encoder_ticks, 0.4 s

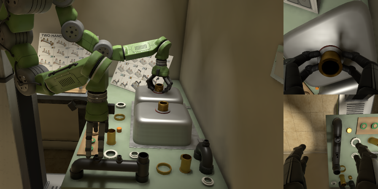R joints 31 -38 55 99 112 157 -9, 314 -335 176, 0 0 -100, 0 100 0, 126, tips 18 -74 147, 18 74 147, -18 74 147, -18 -74 147. L joints 6 13 31 58 134 128 -77, 567 252 130, 0 0 -100, 91 -42 0, 49, tips 19 32 133, 18 -33 134, -18 -32 133, -18 32 134. Torso joints 723. Base. Camera 422 -1030 637, 4 92 -38, 100 -2 5
2397,1616,2674,3174,3324,3835,1950,126,18,-74,147,18,74,147,-18,74,147,-18,-74,147,2121,2199,2403,2709,3575,3507,1168,49,19,32,133,18,-33,134,-18,-32,133,-18,32,134,723,0,0,2048

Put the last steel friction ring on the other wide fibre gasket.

2398,1616,2674,3174,3324,3835,1950,126,18,-74,147,18,74,147,-18,74,147,-18,-74,147,2122,2195,2417,2712,3564,3525,1156,62,18,39,140,18,-41,141,-18,-41,142,-18,41,141,723,0,0,2048
